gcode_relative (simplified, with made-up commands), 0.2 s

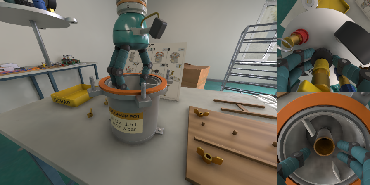R 427 89 141, 0 -1 -100, -84 54 0, 48, tips 0 -33 145, 12 32 147, -12 32 147. L 439 377 336, 0 0 -100, 54 -84 0, 27, tips 0 21 144, 12 -23 146, -12 -23 146. Base. Head 13 24. Camera 198 22 223, 89 21 -41, 23 -97 0

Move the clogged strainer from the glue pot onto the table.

T1 G91 G1 X-0.2 Y0.0 Z-16.7 A-0.1 B0.1 C0.5 S47.7
T2 G91 G1 X0.0 Y0.0 Z0.0 A0.0 B0.0 C0.0 S11.8
